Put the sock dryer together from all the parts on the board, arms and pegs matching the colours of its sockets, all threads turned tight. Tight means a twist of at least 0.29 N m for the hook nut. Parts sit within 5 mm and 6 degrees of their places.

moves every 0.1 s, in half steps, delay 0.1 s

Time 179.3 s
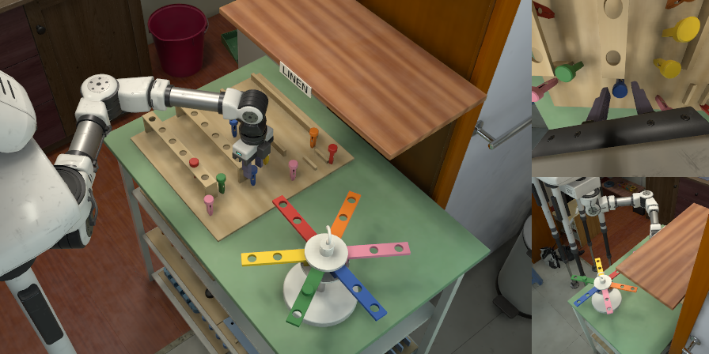C551 R493839536499600499561502579038e404779544

hold
hold
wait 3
R501486494
R502470486
R507442471
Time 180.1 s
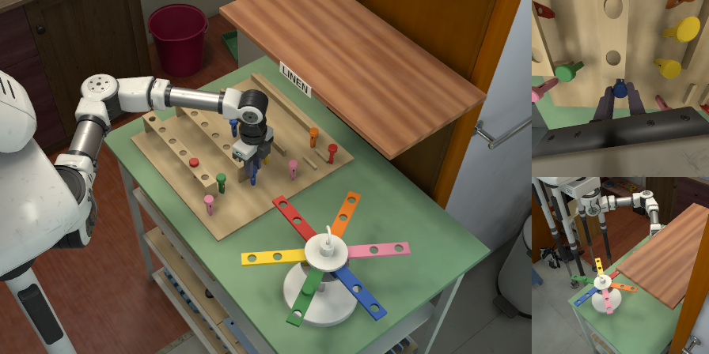C551 R493837535499600499561502579023e404777544

R509418459
R512398446
R515390436
R520390427e543444485
R526394423e550450482
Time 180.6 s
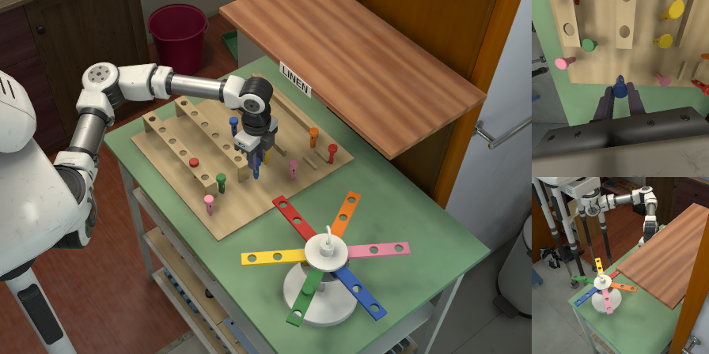C551 R496814523499600499561502579023e410764542

R533406414500500500500
R540420407502500500500
R547444394
R552462386
R545474378500500498500
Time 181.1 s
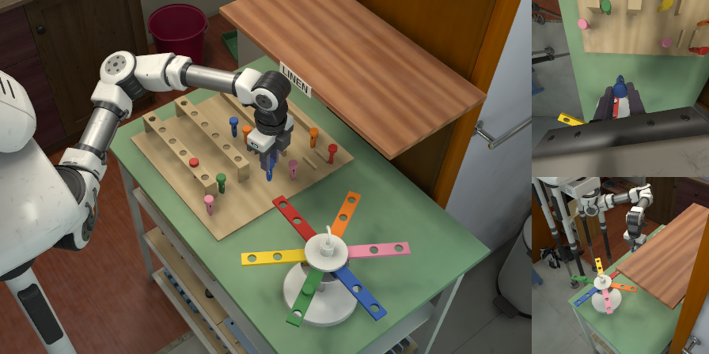C551 R506793500498600500561501579023e429753534

R532478374
R516478369
R506478369
R504478369
R512478372498500502500
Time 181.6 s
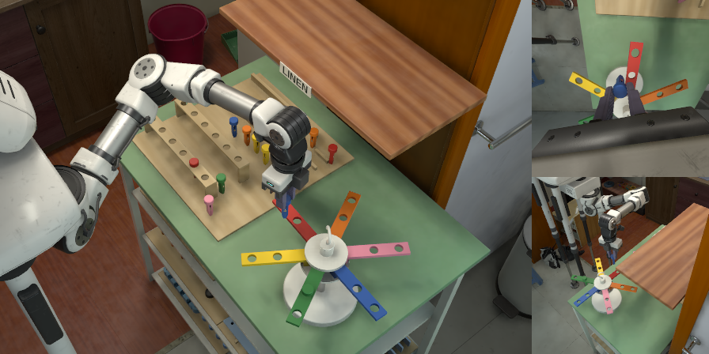C551 R512787467499600501561500579023e446745521

R535478379
R563478392
R591482415
R612486437
R620500456500500496500
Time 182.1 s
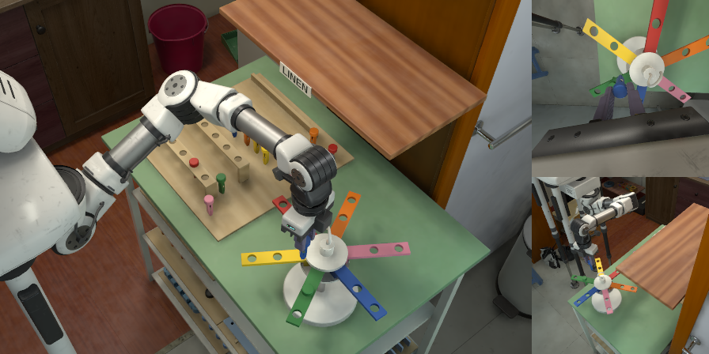C551 R527782440497600501561501579023e466742498

R617518467
R592542480
R563558489
R534558498
R514544500
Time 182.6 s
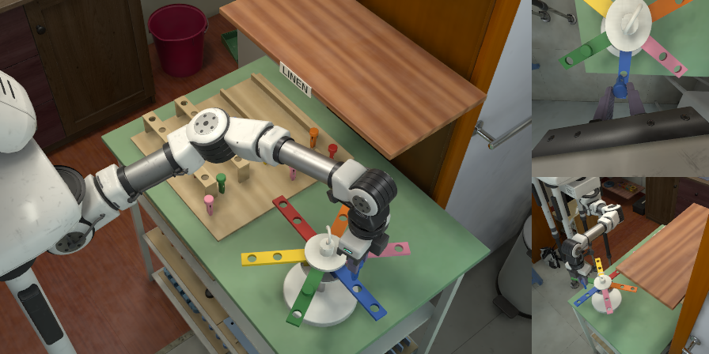C551 R549791433498600501561501579023e477749483

R504524504
R500510502
hold
hold
R500506502
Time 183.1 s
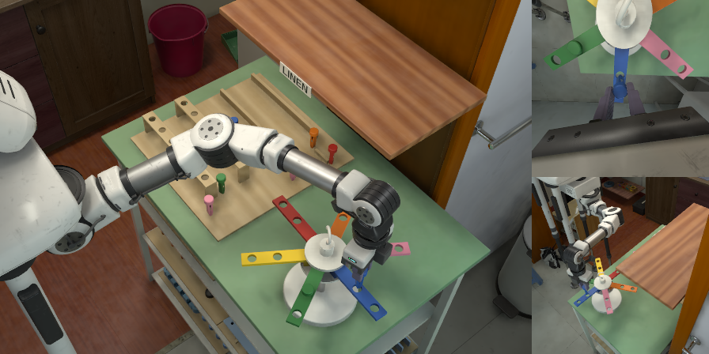C551 R550796433498600501561500579023e477751484

R500516502
R500524500
R500530500
R500536500
R500542500
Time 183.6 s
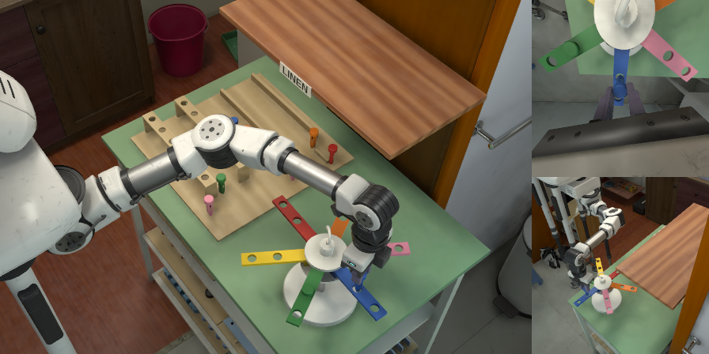C551 R550801433498600501561500579023e478753486

R500544500
R500542500
R500532502
R500520502
R500508500
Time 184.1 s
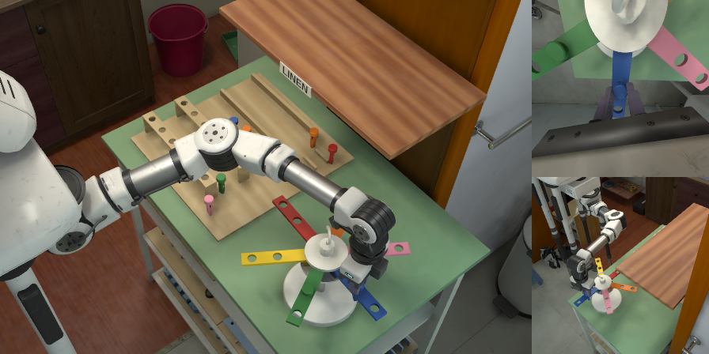C551 R550811433498600501561500579023e478757487

hold
R500500500
hold
R500500500500500502510
hold
hold
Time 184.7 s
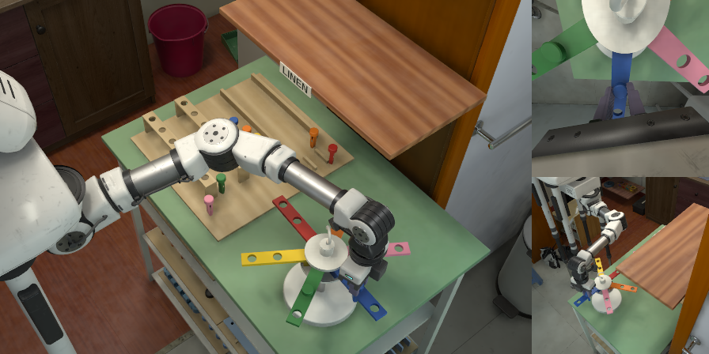C551 R550811433498600501561501579023e478758487

hold
hold
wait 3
R498486502502500498500
R494468505502502498505
R487438508502502496500
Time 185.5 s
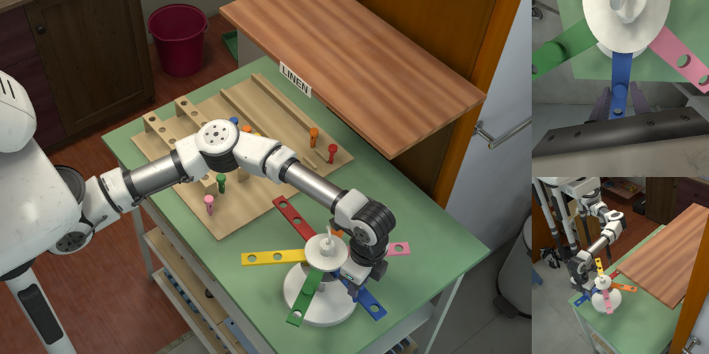C551 R550810434498600502561500579033e478756487

R477416511504504496500
R462398520505510493500
R445398528505520493500
R424418539508530495500
R408444544508540497500
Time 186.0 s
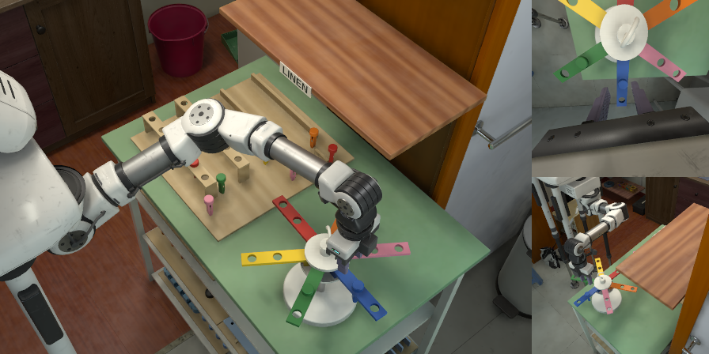C551 R541787439504600504569494573038e468743495

R395478552510548499500
R390502559508556501500e428504593
R391524566508560503500e426524597
R400536576507562505500
R413548586505562508500
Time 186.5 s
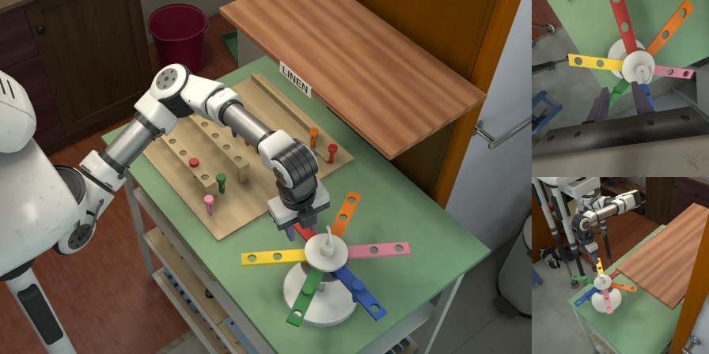C551 R514784453509599508593489534038e450744518

R426556595503560510500
R443562601501558510500e416560574
R455566604499558512500e410544560
R460566607497556512500e409548552
R462564607497556510500e404538545
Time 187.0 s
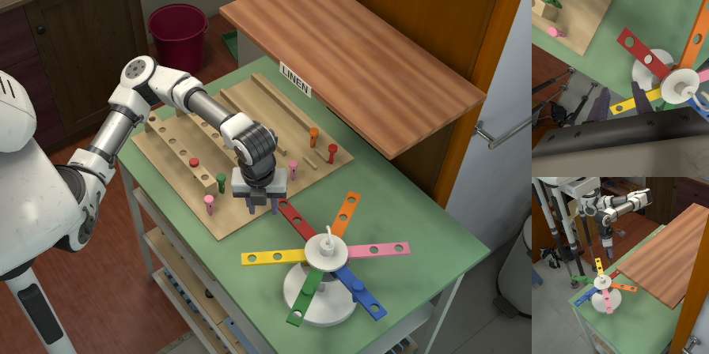C551 R498798478506600505598495483038e427758536

R460562609499556508500e403534537
R456560608499558508500e407538530
R449558606499560506500e410552524
R447554606498560504500
R443552607500560504500
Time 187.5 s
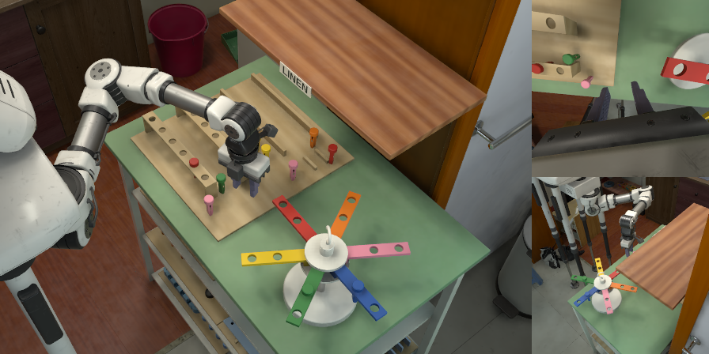C551 R487814505501600500578499437038e403769543

R443550603500560502500
R448554590500554502500
R456556575500546502500
R471548549500530502500
R485536524500516500500
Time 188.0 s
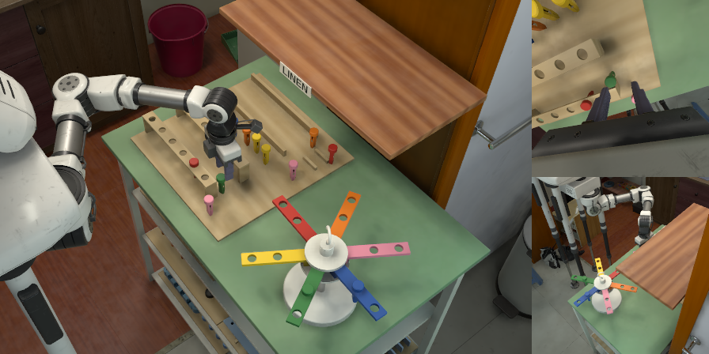C551 R474828527499600499542499409038e385780543

R497518506
hold
R500500500
hold
R500502500
R500508500
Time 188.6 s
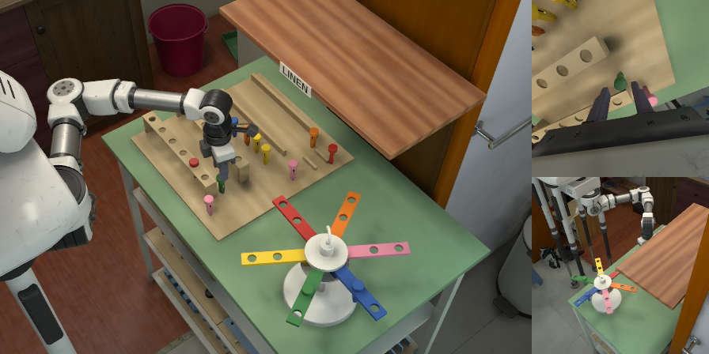C551 R473831529500600499538499408038e384781543

R500516500
R498524500
R500530500
R500526500
R500518500
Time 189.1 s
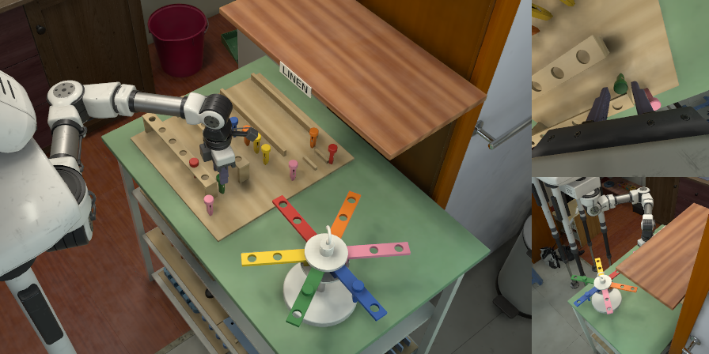C551 R473837529500600499538499408038e383784543

R500508500
R500504500
hold
R500500500500500500462
hold
hold
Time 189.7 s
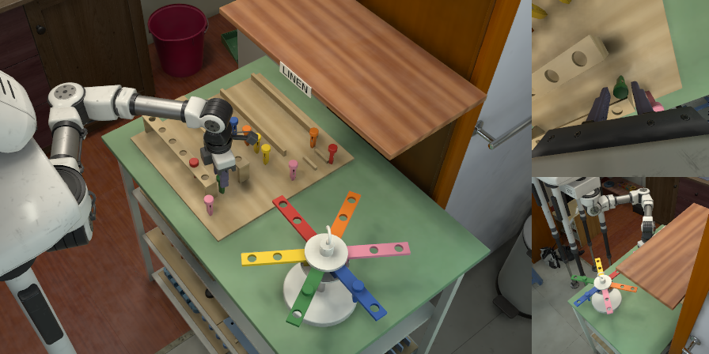C551 R473838529500600499538499408038e383785543

hold
hold
hold
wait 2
R505488493
R512470483
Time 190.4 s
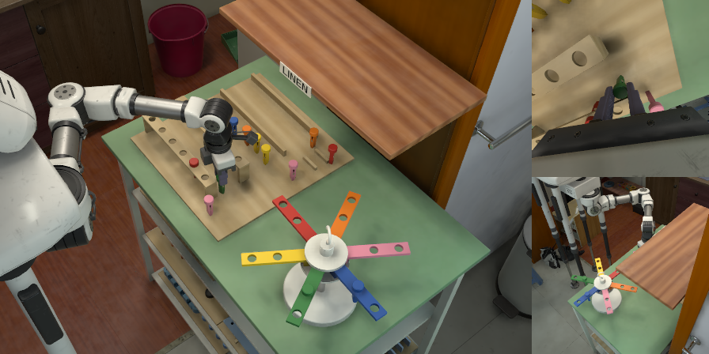C551 R473837529500600499538499408023e384784543

R524442465
R535420450
R543408431
R545408417e572420496
R545414402e577414489
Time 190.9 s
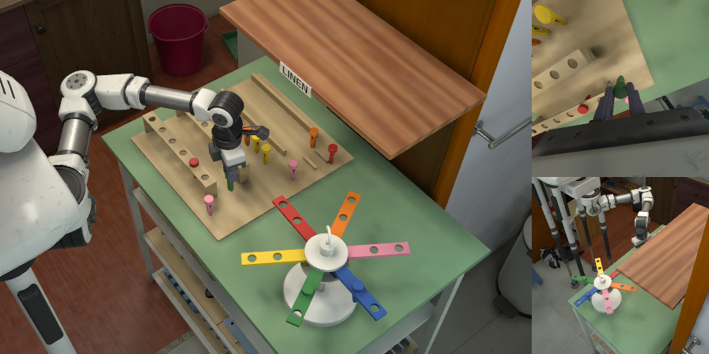C551 R482818515500600499538500408023e397772544

R546424392e587424482
R545436384
R545442382
R543448379500500500500
R543452377
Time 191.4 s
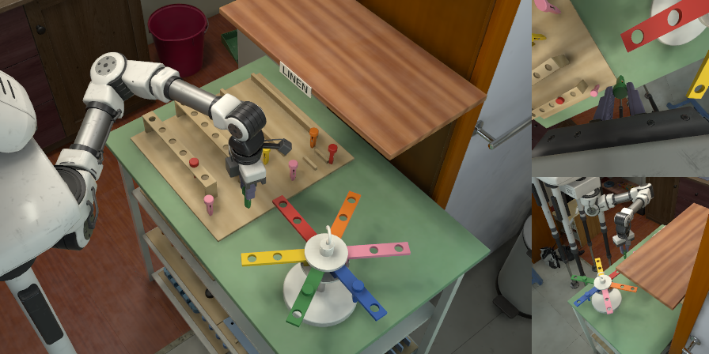C551 R493801486499600500538500408023e421756538

R545456376
R545456376e606474442
R544460374
R544464372
R546468372
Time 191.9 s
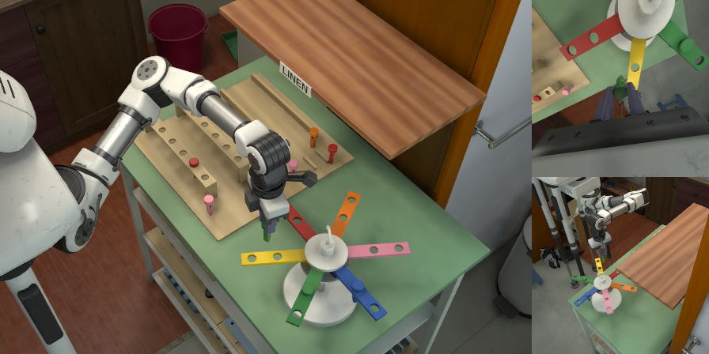C551 R505791454499600500538501408023e447747521

R546470372
R546478374
R543488379
R535512400
R528532428
